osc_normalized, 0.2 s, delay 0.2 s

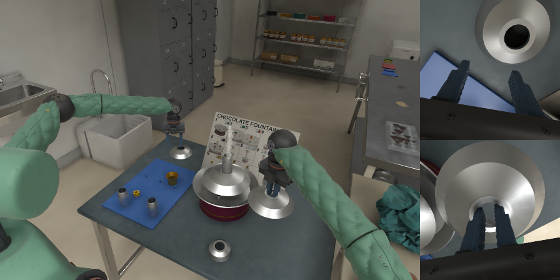R 688 -374 220, 1 0 -100, -37 -93 0, 14. L 952 215 81, -9 -5 -99, 50 -87 0, 54. Base. Camera -51 -490 885, 76 37 -54, 46 -89 3

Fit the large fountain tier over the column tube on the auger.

[-0.133, 0.325, 0.070, 0.000, 0.000, 0.000, 0.64, 0.001, 0.001, -0.002, 0.000, 0.000, 0.000, 0.01, 0.000, 0.000, 0.000]
